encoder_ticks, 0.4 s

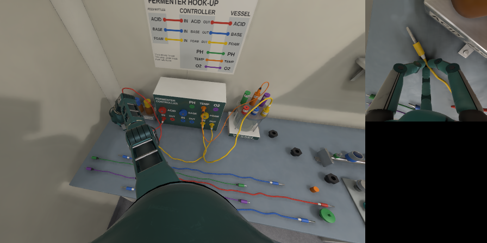R joints -27 56 32 37 -65 117, 596 339 16, 2 5 -100, -15 -99 -6, 8, tips 0 -11 153, 11 7 153, -11 6 152. Torso joints 657. Base. Camera 104 -2 695, 62 -1 -79, -1 -100 0
1739,2690,2417,2474,1305,3376,8,0,-11,153,11,7,153,-11,6,152,657,0,0,2048

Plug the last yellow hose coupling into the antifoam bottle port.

1739,2699,2385,2481,1320,3363,0,0,-8,152,9,5,152,-4,3,152,657,0,0,2048
